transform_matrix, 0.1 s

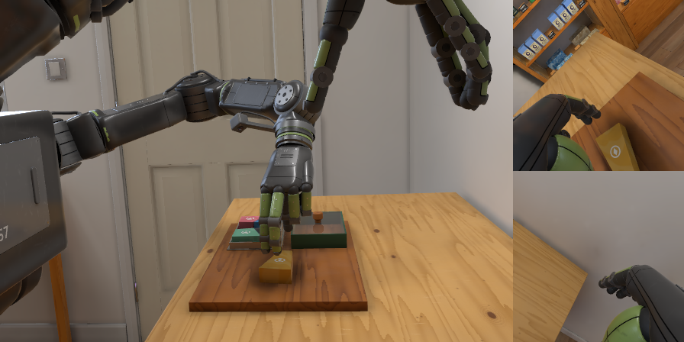R 583 -250 304, 0 0 -100, 100 0 0, 96, tips 15 -12 123, 21 106 124, 4 106 125, -13 107 122, -28 104 102. L 465 105 80, 0 0 -100, 18 98 0, 93, tips 15 7 124, 24 -101 125, 7 -101 125, -10 -40 66, -21 -39 59. Base. Camera 523 -677 324, -11 98 -18, 99 10 -5
right matrix: 0.000 1.000 -0.002 0.583 1.000 0.000 0.000 -0.250 0.000 -0.002 -1.000 0.304; gripper: 0.096; thumb: 0.015 -0.012 0.123; index: 0.021 0.106 0.124; middle: 0.004 0.106 0.125; ring: -0.013 0.107 0.122; little: -0.028 0.104 0.102
left matrix: -0.984 0.178 0.000 0.465 0.178 0.984 0.003 0.105 0.001 0.003 -1.000 0.080; gripper: 0.093; thumb: 0.015 0.007 0.124; index: 0.024 -0.101 0.125; middle: 0.007 -0.101 0.125; ring: -0.010 -0.040 0.066; little: -0.021 -0.039 0.059
base: 0.000 0.000 0.000

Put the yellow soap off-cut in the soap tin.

left matrix: -0.984 0.177 0.001 0.464 0.177 0.984 0.003 0.105 0.000 0.004 -1.000 0.077; middle: 0.006 -0.101 0.125
